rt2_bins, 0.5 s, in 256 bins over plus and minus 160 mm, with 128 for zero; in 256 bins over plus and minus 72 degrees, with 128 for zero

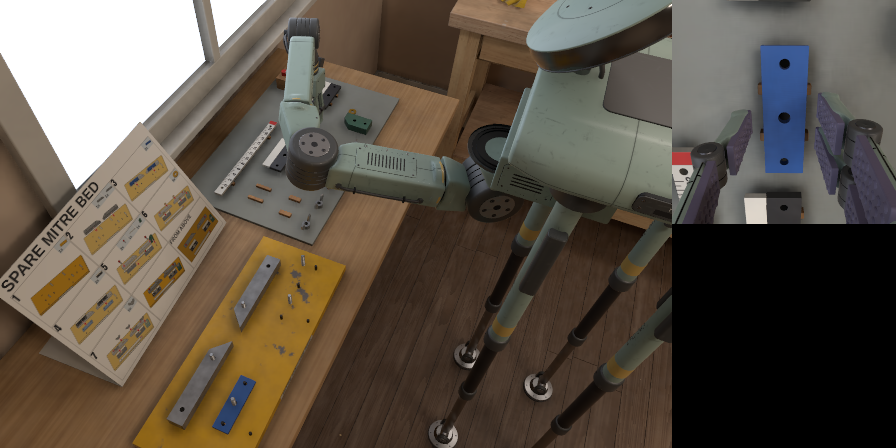R 727 -188 48, 0 0 -100, -100 2 0, 45. Base. Camera 221 795 1007, 24 -57 -79, -92 -40 1

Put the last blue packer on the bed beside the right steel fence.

0 128 128 120 128 128 128 158 128 128 128
